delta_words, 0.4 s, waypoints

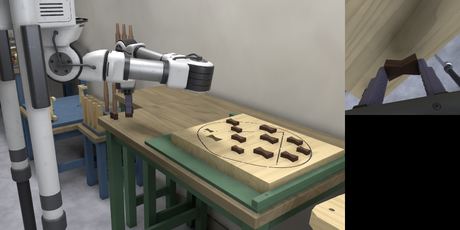R -162 408 1266, 0 100 0, 5 0 -100, 49. Base. Camera 485, 0 33 95, 100 0 0

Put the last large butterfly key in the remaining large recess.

R right 73 up 29 near 63 ccw 8 close 10 B500500500
